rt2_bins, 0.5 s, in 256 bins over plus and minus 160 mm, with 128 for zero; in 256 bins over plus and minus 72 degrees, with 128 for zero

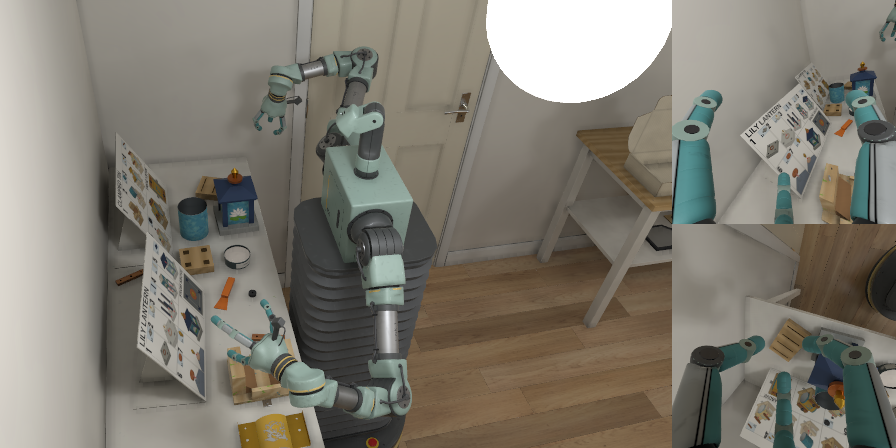R 180 -591 318, 10 -30 -95, 33 91 -26, 50, tips 0 -33 147, 28 16 146, -29 16 146. L 421 342 368, 49 -87 -7, -84 -50 22, 142, tips 0 82 147, 71 -41 147, -71 -41 147. Base. Camera 534 1266 1491, -25 -72 -65, -96 26 9

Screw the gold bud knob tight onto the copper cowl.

1 128 128 128 128 128 128 166 128 128 128 128 128 128 128 128 128 128 128 128 128 128 128 0 128 128 128 128 128 128 128 128 128 128 128 128
